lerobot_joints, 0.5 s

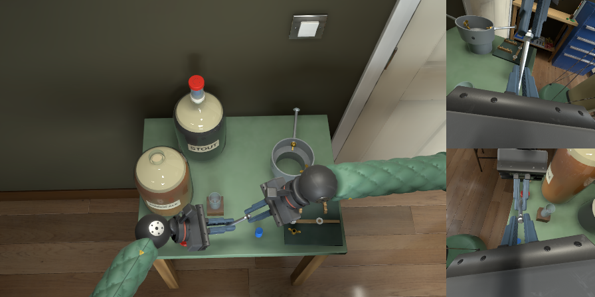R joints 80 22 -78 112 -96 56 163, 633 234 198, 1 71 -71, 96 19 20, 13. L joints 60 77 -70 116 -31 52 -82, 633 292 144, 0 -94 -34, -100 0 0, 8. Torso joints 554. Base. Camera 299 372 1297, 44 -8 -90, -19 -98 0
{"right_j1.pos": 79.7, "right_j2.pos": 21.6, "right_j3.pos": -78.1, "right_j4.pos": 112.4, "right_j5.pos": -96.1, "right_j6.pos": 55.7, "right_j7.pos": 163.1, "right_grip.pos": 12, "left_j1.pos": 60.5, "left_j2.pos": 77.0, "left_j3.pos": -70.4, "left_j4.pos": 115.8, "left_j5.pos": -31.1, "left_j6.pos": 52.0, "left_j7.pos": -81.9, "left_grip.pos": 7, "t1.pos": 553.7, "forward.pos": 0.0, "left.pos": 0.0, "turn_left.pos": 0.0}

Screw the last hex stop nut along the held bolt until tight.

{"right_j1.pos": 81.0, "right_j2.pos": 21.8, "right_j3.pos": -79.6, "right_j4.pos": 112.4, "right_j5.pos": -95.4, "right_j6.pos": 54.3, "right_j7.pos": 116.8, "right_grip.pos": 26, "left_j1.pos": 60.5, "left_j2.pos": 77.0, "left_j3.pos": -70.5, "left_j4.pos": 115.9, "left_j5.pos": -31.1, "left_j6.pos": 52.0, "left_j7.pos": -81.7, "left_grip.pos": 0, "t1.pos": 553.7, "forward.pos": 0.0, "left.pos": 0.0, "turn_left.pos": 0.0}
